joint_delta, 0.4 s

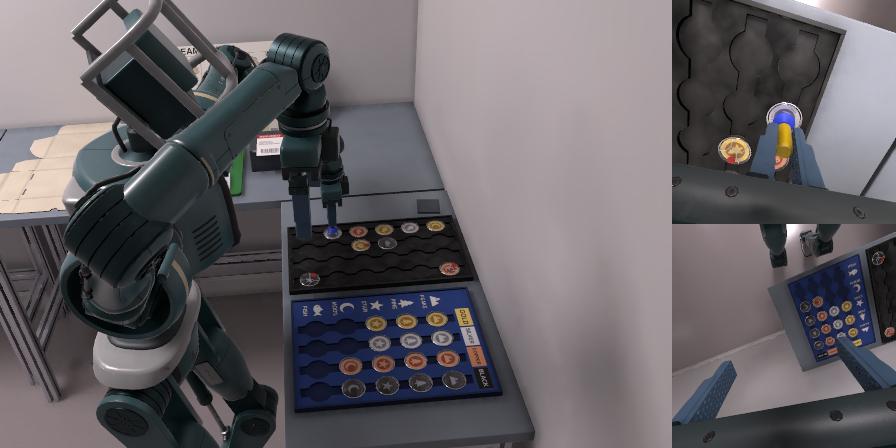R joints 157 36 -112 101 -36 102 -120, 318 -152 518, 0 0 -100, 0 100 0, 110. L joints 75 95 -106 122 -108 64 -137, 282 419 61, 1 1 -100, -18 98 1, 15. Torso joints 455. Base. Camera 437 -905 1059, -9 79 -61, 100 8 -4

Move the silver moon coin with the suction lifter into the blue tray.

R500499500499500500500500 L488487491486491480506485
